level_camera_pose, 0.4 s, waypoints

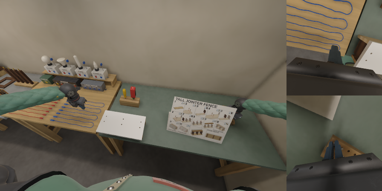R 716 821 483, -1 100 0, -33 -1 94, 6. L -469 682 498, 2 100 9, 98 0 -18, 0. Base. Camera 866, 0 74 68, 100 0 0
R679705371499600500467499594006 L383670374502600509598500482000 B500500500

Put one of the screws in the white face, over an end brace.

R679702371499600500467499594000 L383670375502600508598500482000
